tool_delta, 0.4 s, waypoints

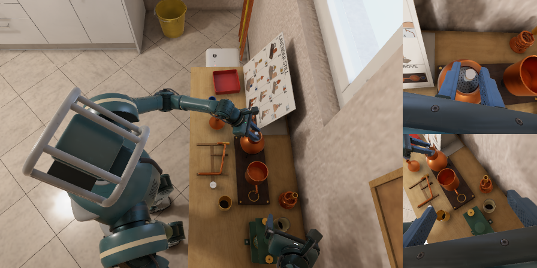R 252 825 74, 24 74 63, 93 0 -37, 110. L 224 1038 466, 68 71 -17, -24 0 -97, 29. Base. Camera 1233, -1 91 41, 100 1 0

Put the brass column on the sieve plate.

R500500500500501500500 L499507461500501500540
